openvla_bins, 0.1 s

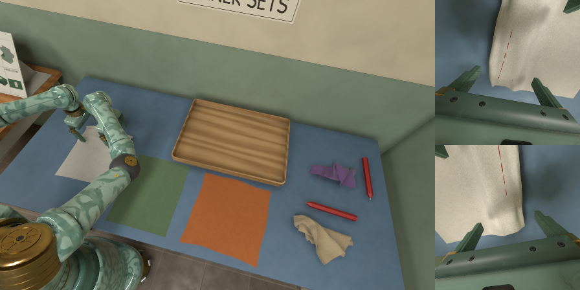R -445 -41 972, -5 53 85, 25 -81 53, 110. L -573 -72 982, -4 52 85, -25 82 -51, 110. Base. Camera 874, 5 -53 -85

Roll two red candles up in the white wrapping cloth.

128 130 130 128 128 128 255 128 130 130 128 128 128 255 128 128 128
